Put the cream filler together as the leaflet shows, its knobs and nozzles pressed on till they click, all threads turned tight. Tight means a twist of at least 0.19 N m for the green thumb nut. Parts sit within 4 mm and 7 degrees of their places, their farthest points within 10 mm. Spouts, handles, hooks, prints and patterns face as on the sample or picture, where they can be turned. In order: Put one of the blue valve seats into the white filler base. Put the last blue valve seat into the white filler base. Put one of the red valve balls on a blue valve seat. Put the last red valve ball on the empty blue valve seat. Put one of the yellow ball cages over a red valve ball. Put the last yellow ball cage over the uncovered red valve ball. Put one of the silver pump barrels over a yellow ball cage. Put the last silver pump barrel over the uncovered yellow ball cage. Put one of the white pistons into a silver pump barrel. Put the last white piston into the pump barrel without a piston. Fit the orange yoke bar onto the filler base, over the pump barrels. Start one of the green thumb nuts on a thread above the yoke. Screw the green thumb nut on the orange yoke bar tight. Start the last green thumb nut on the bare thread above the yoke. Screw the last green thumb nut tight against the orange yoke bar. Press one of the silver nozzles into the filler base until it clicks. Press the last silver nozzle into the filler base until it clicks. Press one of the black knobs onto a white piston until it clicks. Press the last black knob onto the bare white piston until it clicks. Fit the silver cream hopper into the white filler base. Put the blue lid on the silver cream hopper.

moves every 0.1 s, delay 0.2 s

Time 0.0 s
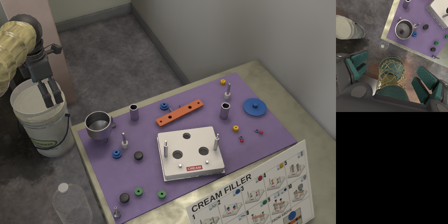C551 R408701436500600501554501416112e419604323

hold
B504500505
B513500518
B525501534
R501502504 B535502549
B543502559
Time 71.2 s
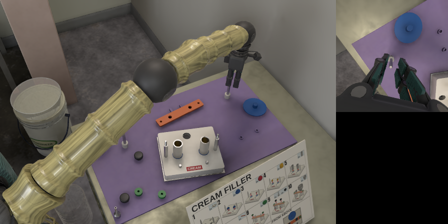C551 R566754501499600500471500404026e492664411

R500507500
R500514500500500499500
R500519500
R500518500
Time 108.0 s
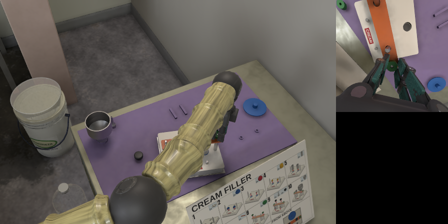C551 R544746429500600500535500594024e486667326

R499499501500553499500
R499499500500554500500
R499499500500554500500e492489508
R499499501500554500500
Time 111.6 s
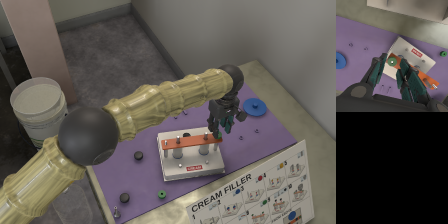C551 R544739430500600501415500447035e463642350

R499499500500445500500
R500500499500446500500
R499500501500446500500e514512485
R498500502500445500500
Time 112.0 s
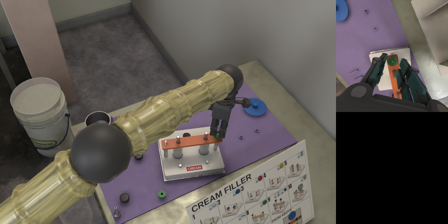C551 R544739430500600501481500402035e469646342

R499500500500445500500
R500500500500445500500
R499499500500446500500e512512488
R499500500500446500500
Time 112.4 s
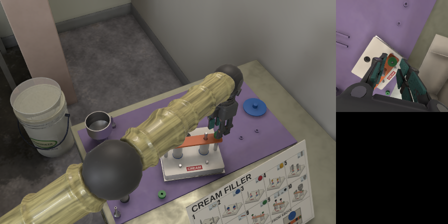C551 R544739430500600501559500419035e475651336

R499500500500445500500
R499500500500445500500e510513490
R499499501500445500500
R500500500500446500500
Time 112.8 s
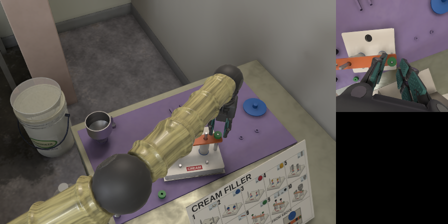C551 R544739429500600501599500489035e479655331

R500500500500447500500e508513492
R499500500500447500500
R500500499500448500500
R499499500500448500500e507511494
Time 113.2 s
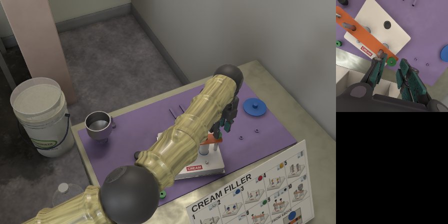C551 R544739430500600501576500564035e483661328

R499499501500448500500
R500500500500448500500
R500500500500448500500e505510496
R499500500500448500500
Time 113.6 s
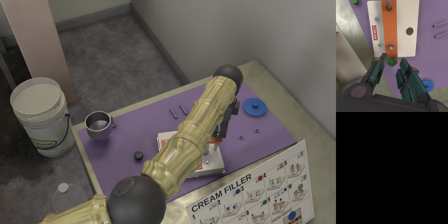C551 R544739429500600501508499600035e486666325

R499505500500460500500
R499514500500478500500
R500518500500491500500e504510499
R500514501e503509499
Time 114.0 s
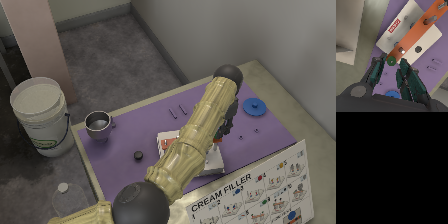C551 R544740429500600501441499581035e488669324

R499506501
hold
R499499500500500500465
R499500500
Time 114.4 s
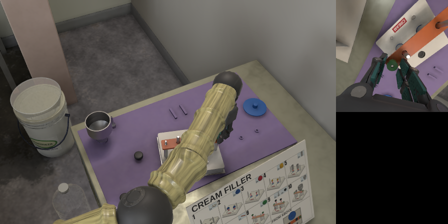C551 R545746429500600500435499576035e489673324

hold
hold
hold
R499499501500514499500
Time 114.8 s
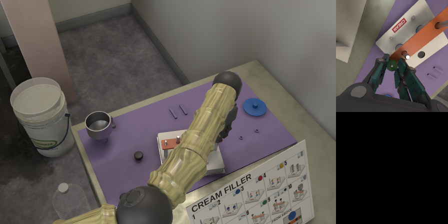C551 R544745429500600500435499576024e489673324

R499500501500535499500
R499500501500548500500e496492503
R499500500500552500500
R499500500500553500500e496491504
